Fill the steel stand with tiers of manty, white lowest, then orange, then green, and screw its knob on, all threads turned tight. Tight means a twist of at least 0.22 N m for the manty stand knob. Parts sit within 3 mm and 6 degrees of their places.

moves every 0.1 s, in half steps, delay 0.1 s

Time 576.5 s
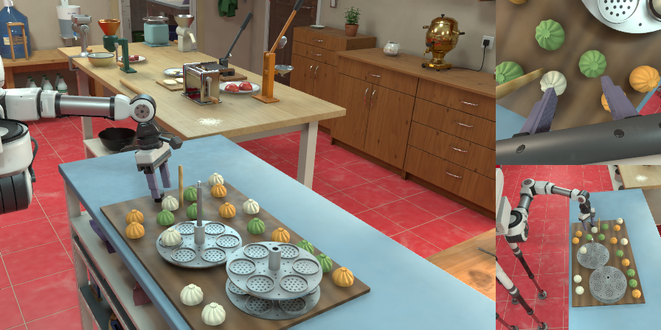C523 R449651560519598495476500403060e351590538

R518510531
hold
hold
hold
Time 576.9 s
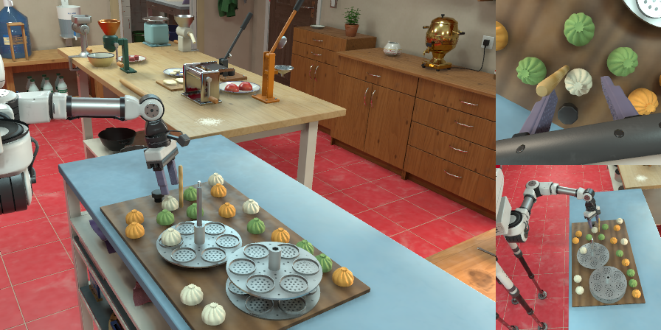C523 R452653568520598495477499403060e356593541

R499530502
R497556505
R498562503
R499548502501500498484
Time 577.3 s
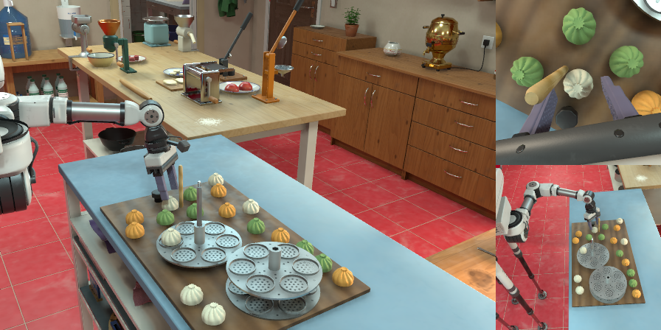C523 R452659569520598495477500403060e356595541

R501528498
R500510500
hold
hold
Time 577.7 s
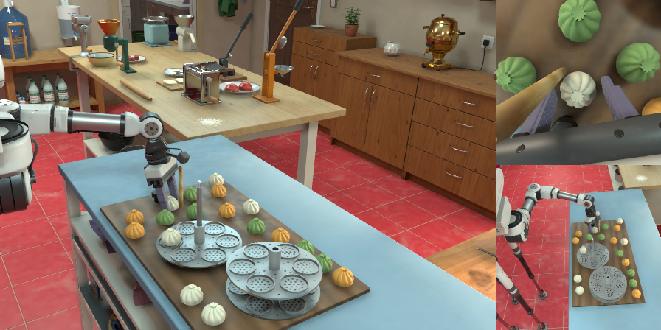C523 R452666569521598495477500403058e356599541

hold
hold
hold
R488474492500498500500
R481448481500496500500
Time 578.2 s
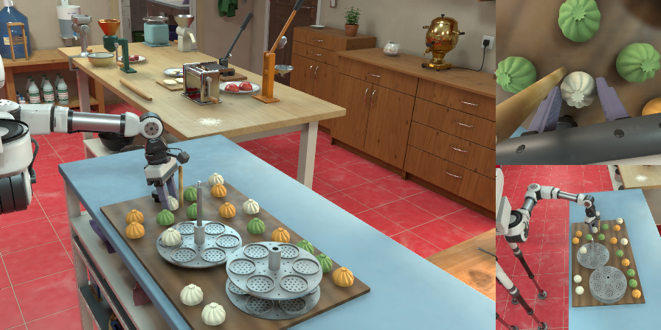C523 R452666569521598495477500403047e356599541

R494436453500488500500
R518444424499478502500
R542462406499472502500
R557478401500470500500
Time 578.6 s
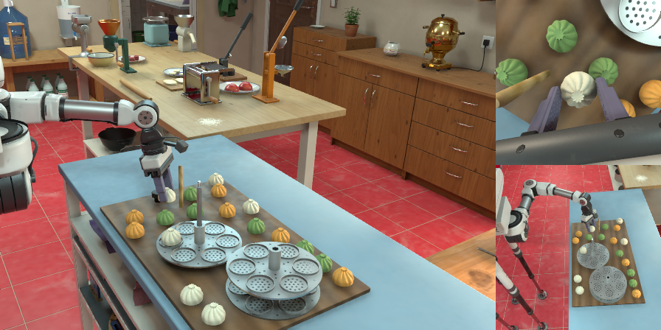C523 R453654557521598498489500401047e353591539

R560486399500470500500
R557488404499470502500
R548488422498474499500
R537492443498482499500
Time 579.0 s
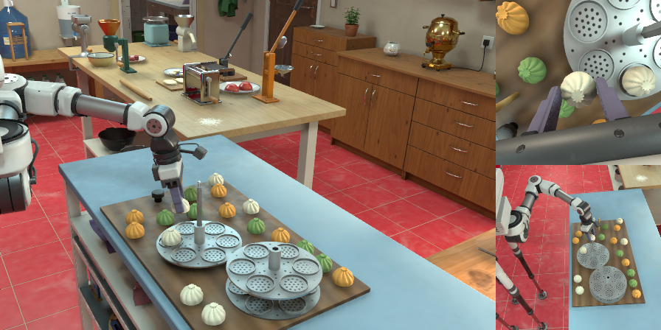C523 R465651536520598503510501401047e363584542

R519496470500490500500
hold
hold
hold
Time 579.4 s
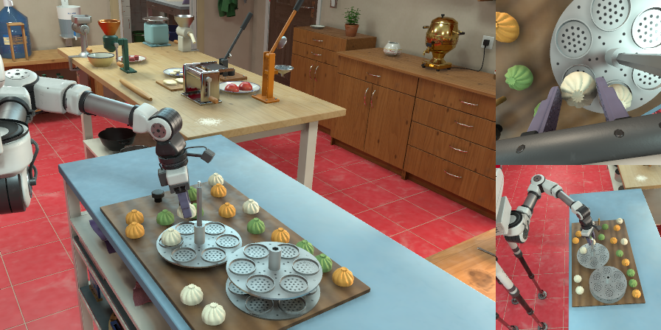C523 R469650531520598504517501401047e369581543

hold
R500524500
R500546500
R500552500
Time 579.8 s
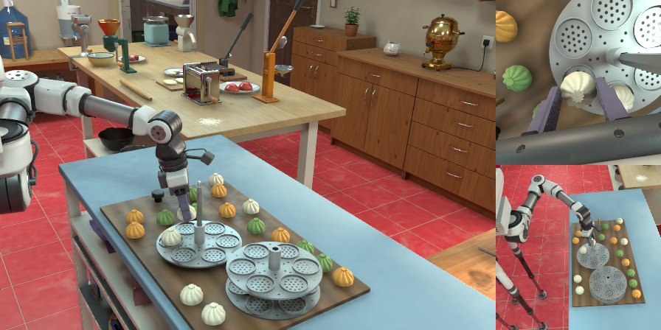C523 R469653531520598504516501401047e369582543

R500540500498500499513
R500522500
R500506500500500500500
hold
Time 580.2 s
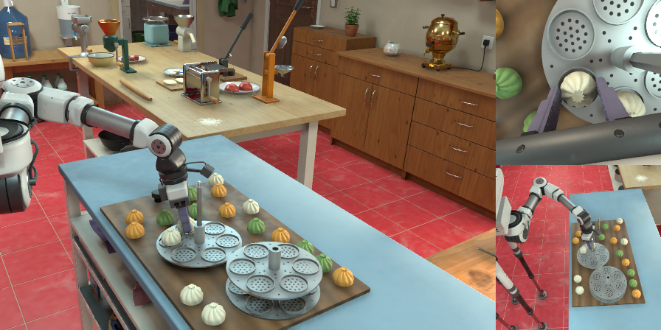C523 R469660531521598503516500401052e370586544

hold
hold
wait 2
R502466508
R504436524
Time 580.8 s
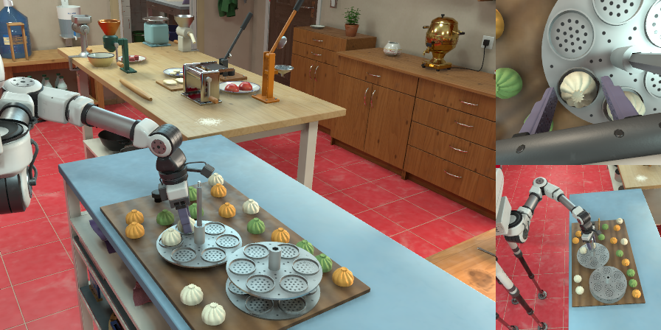C523 R469660531520598503516500401060e370586545

R511442564501504503500
R519470603500510504500e516508505
R524494625500522512500
R524506629501532517500
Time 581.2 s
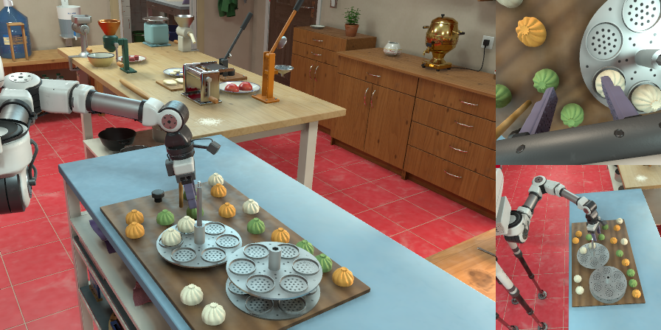C523 R472649547518598502511500401060e371583544

R521512630502540523500
R520514632504544524500
R520514634505548525500
R520514634508548524500
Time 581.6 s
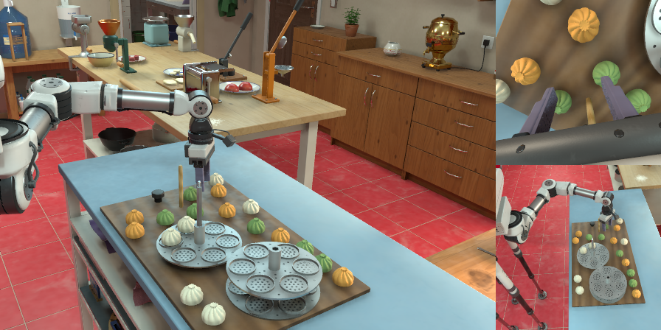C523 R476651574503600499482500402060e386587547

R522514633511548524500
R521512630514546523500
R518508612513538520500
R513506587512530515500
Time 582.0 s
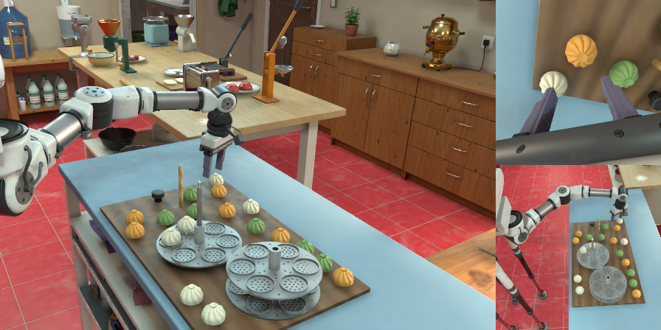C523 R480653601487599507451499413060e411591546

R508504550509518508500
R503502521505508503500
R501500506
hold
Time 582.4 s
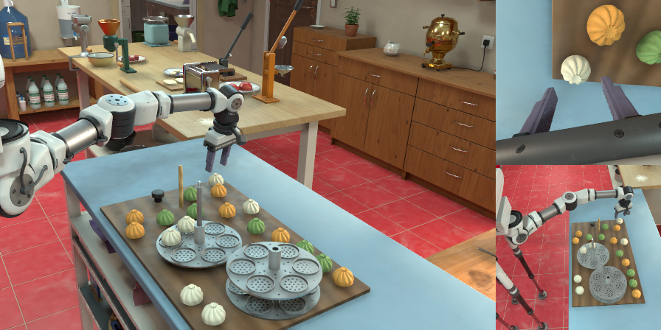C523 R481653610483598512442500419060e425594542

R500504500
R499526502
R497554505
R500562504
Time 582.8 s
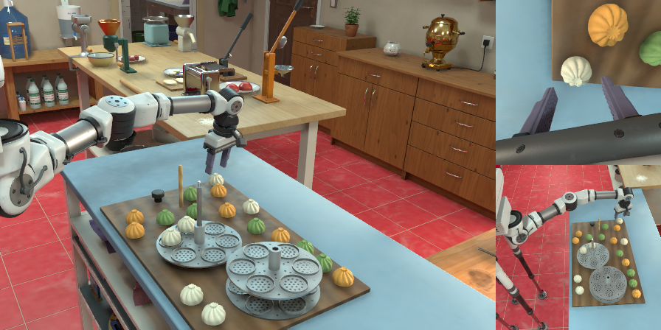C523 R481657610483598512442500419060e425595542

R501550503500500500484
R500528500
hold
R499502502
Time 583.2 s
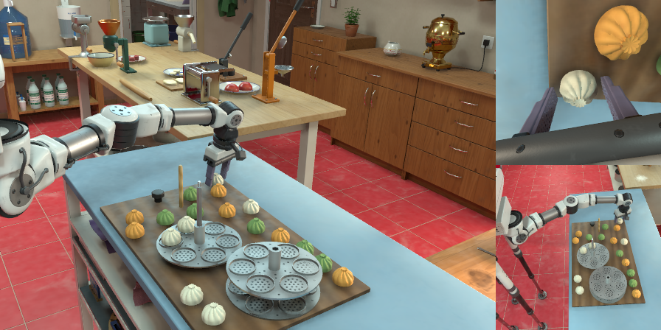C523 R481666611483598512442500419058e427601541

hold
hold
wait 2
R500468488500498500500
R501436472500494500500
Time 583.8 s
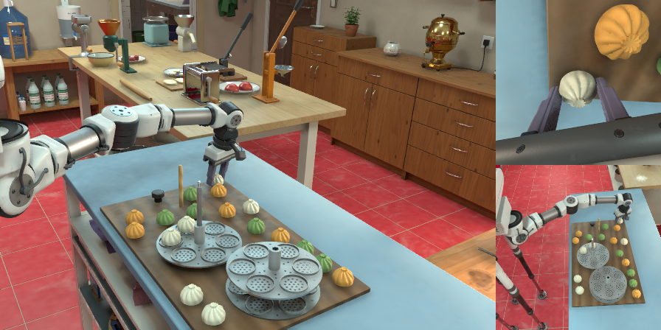C523 R481666611483598512442500419047e427601541

R502426437500484500500
R506442399500476500500
R506458376500470500500
R505470367498468499500
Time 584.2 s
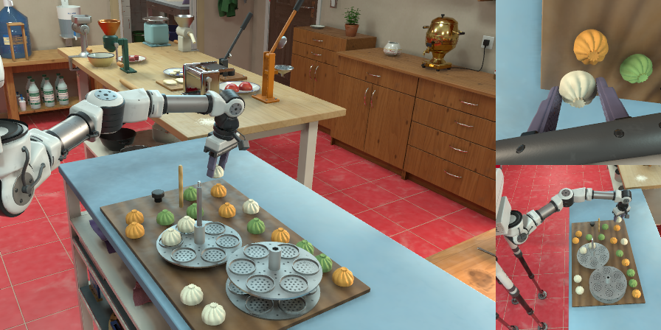C523 R482653599482598511450501413047e417590544

R505474363497468501500
R507476364497468501500
R507480364497468501500
R507486364497472501500
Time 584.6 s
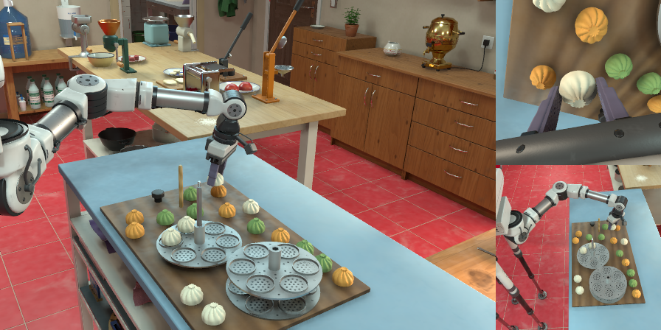C523 R483648571480598507471501404047e408583545

R507498364498476499500
R509510368498482499500
R507518390497490501500
R504520419497494501500
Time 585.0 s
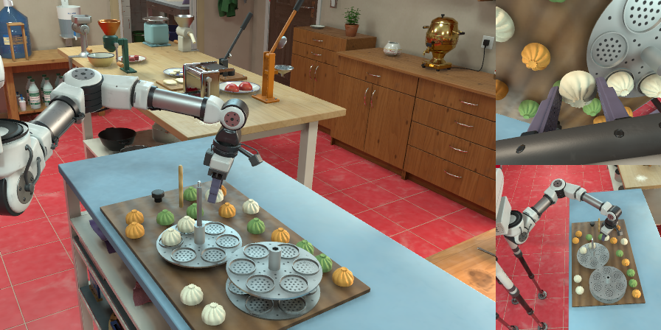C523 R485647543480598504488501401047e408579544

R504514457
R503506485
hold
R500500500
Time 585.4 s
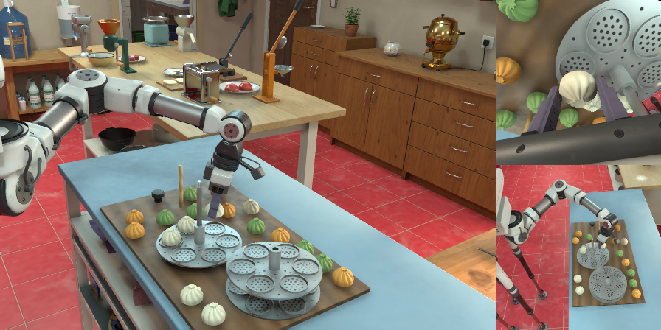C523 R486650532479598502490500400047e410580544

R500504500
R501526498
R499548497
R498552499
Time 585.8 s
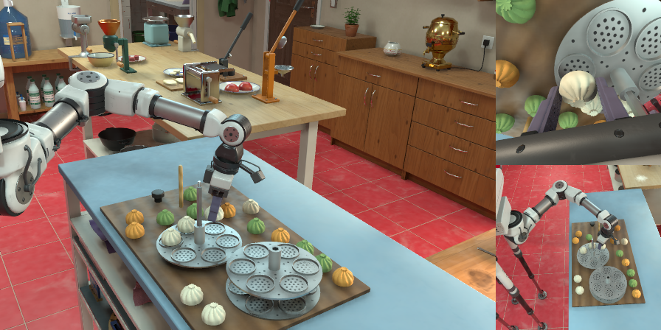C523 R486654532479598502490500400047e410581544

R500542500500500500513
R500522500
hold
hold
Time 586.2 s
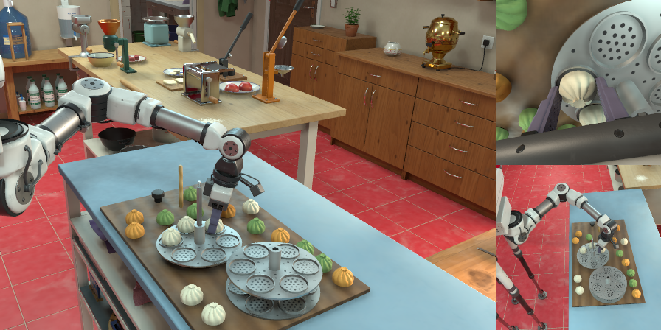C523 R485661532479598502491500400047e411585545

hold
hold
hold
hold
R506474509
